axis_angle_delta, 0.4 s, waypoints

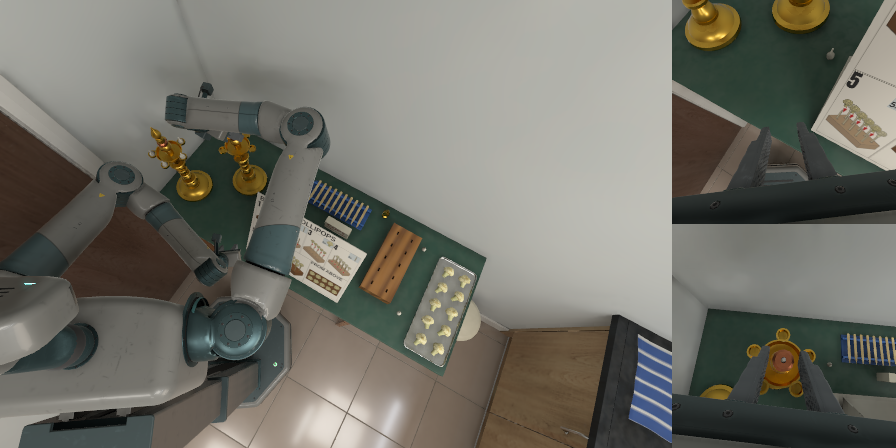R 697 -142 333, 38 -28 -88, -58 -82 1, 43. L 370 -88 86, 50 4 -87, 8 -100 0, 39. Base. Camera 51 -370 1227, 33 -10 -94, -6 -99 9

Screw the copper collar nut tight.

right position: 0.0 0.1 -0.4; rotation: 0.59 0.81 0.03 27.1
left position: 0.0 0.0 0.0
base: 0.0 0.0 0.0
